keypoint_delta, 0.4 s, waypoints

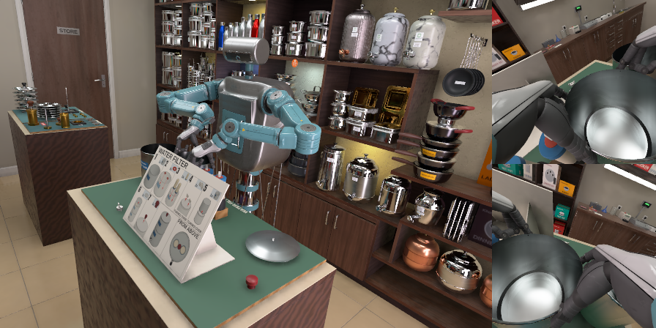R -225 463 1345, 16 93 -33, -89 0 -45, 76, tips 11 -15 122, 14 108 123, 6 43 74. L -159 463 1215, -16 94 32, 89 -1 46, 77, tips 11 15 122, 14 -110 122, 6 -43 74. Base. Camera 632, 2 34 94, 100 -7 0

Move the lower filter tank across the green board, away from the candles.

R500466496487500493515500506t519513503i507491504m500501500 L494467513485499493513499510t519489503i508512504m500500501 B500500500
